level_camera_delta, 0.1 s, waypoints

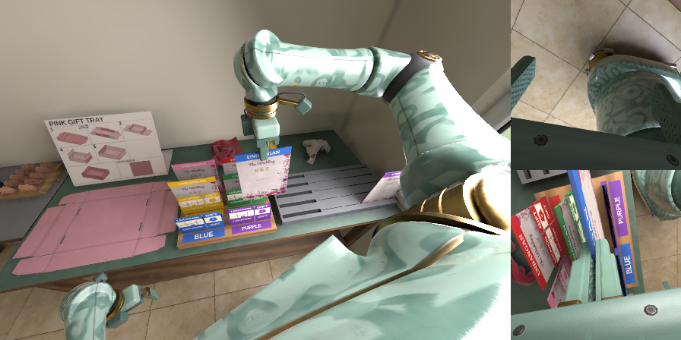R 20 303 328, 5 100 0, 18 -1 -98, 3. L -383 698 35, 0 100 0, 85 0 53, 110. Base. Head -32 48. Camera 1434, 0 74 67, 100 0 0

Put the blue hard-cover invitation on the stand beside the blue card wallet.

R469497492500500507497 L500500500500500500500 B500500500 E504502
